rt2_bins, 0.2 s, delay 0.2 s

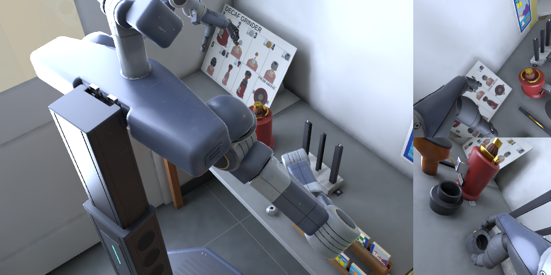R 390 -191 796, -1 0 -100, 86 51 -1, 52, tips 14 11 125, 24 77 125, 6 79 126, -10 43 56, -22 41 51. L 516 188 1094, 0 0 -100, -83 56 0, 96, tips 15 12 123, 21 -106 124, 4 -106 125, -13 -107 122, -28 -104 102. Base. Camera -432 -672 1981, 48 50 -72, 65 -75 -8

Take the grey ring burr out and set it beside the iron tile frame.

0 128 128 128 128 128 128 93 128 127 128 128 131 128 128 131 128 128 128 128 128 128 128 128 128 128 128 128 128 0 128 128 128 128 128 128 128 128 128 128 128 128 128 128 128 128 128 128
